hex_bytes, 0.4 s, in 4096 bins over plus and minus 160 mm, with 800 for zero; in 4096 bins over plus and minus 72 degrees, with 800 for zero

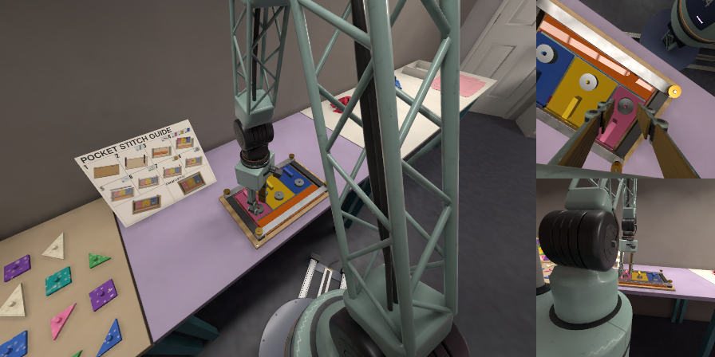R -38 640 446, 0 100 0, -44 0 -90, 54. Base. Head -13 48. Camera 705, 0 74 67, 100 0 0

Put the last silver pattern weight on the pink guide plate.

8077FF3E37FA7FD80076B800800800800800
